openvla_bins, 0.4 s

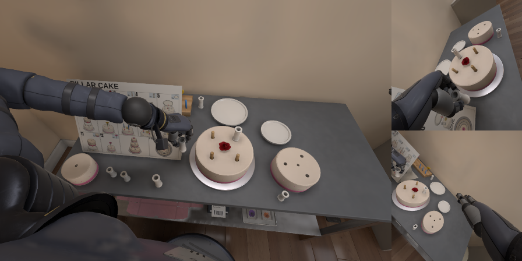R 405 14 303, -1 60 80, -16 -79 59, 29, tips 55 104 74, 27 143 97, 4 154 102, -18 145 98, -40 123 85. L -47 40 618, 0 60 80, -86 40 -30, 11, tips 15 -28 124, 15 -63 125, 6 -45 63, -10 -41 57, -22 -42 51. Base. Head 25 53. Camera 664, 0 -60 -80

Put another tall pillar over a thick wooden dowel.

128 128 128 128 128 128 80 128 128 128 128 128 128 128 128 128 128 128 128 128 128 128 185 86 124 128 128 128 0 128 128 128 128 128 128 128 128 128 128 126 127 128 128 128 128 128 128 128 128
